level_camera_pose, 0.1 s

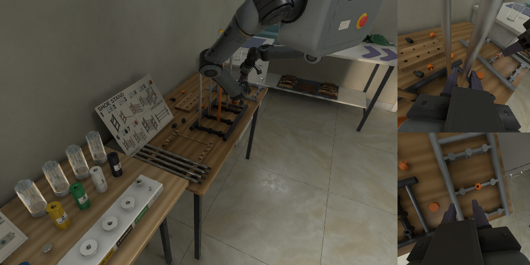R 303 724 1508, -15 93 33, 56 -19 81, 40. L 187 711 1318, -27 50 82, 95 0 31, 30. Base. Camera 862, 0 62 78, 100 0 0
R576681627485593533556481581040 L547678579473550582595500531030 B500500500

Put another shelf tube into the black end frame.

L549677573474551582595500530024
